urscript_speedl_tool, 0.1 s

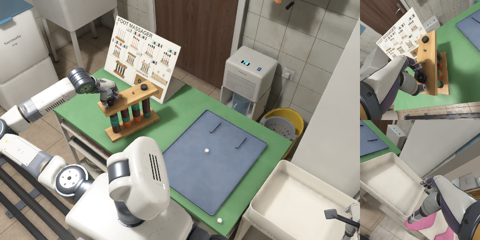R 484 914 371, 0 100 0, 48 0 88, 96, tips 15 -12 123, 21 106 124, 4 106 125, -13 107 122, -28 104 102. L -285 971 926, 0 100 0, -45 0 -89, 34, tips 15 -22 125, 24 -71 125, 6 -71 125, -10 -40 64, -21 -39 58. Base. Camera 1186, 0 76 65, 100 0 0

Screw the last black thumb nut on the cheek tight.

speedl(in_tool([0.000, 0.000, 0.000, 0.00, 0.00, 0.00]), a=5) # right
rq_move(0) # right
set_thumb([0.000, 0.000, 0.000]) # right
set_index([0.000, 0.000, 0.000]) # right
set_middle([0.000, 0.000, 0.000]) # right
set_ring([0.000, 0.000, 0.000]) # right
set_little([0.000, 0.000, 0.000]) # right
speedl(in_tool([0.000, 0.000, 0.000, 0.00, 0.03, -1.77]), a=5) # left
rq_move(166) # left
set_thumb([0.000, 0.000, 0.000]) # left
set_index([0.000, 0.000, 0.000]) # left
set_middle([0.000, 0.000, 0.000]) # left
set_ring([0.000, 0.000, 0.000]) # left
set_little([0.000, 0.000, 0.000]) # left
set_base([0.000, 0.000, 0.00])
